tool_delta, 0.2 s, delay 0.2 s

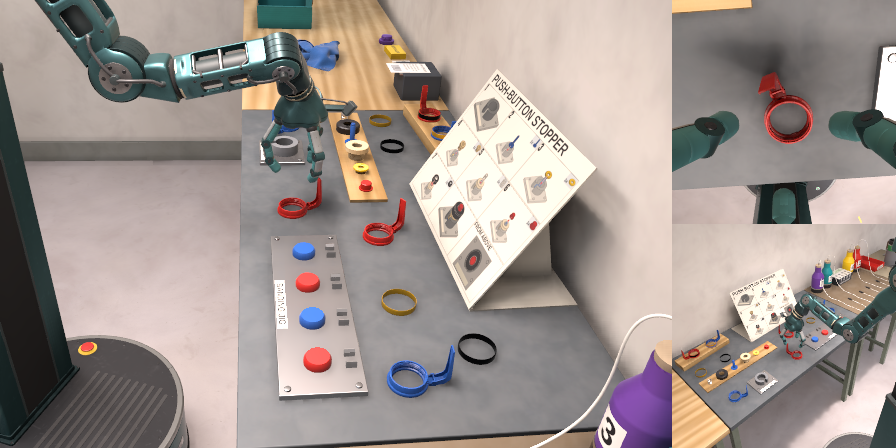R -39 586 1109, 1 100 -2, -46 -1 -89, 74, tips 0 -45 153, 39 23 152, -39 22 152. Base. Camera 1486, 3 54 84, 100 -5 0

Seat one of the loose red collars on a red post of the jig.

R490513496502498508501t500500500i500501501m500501501
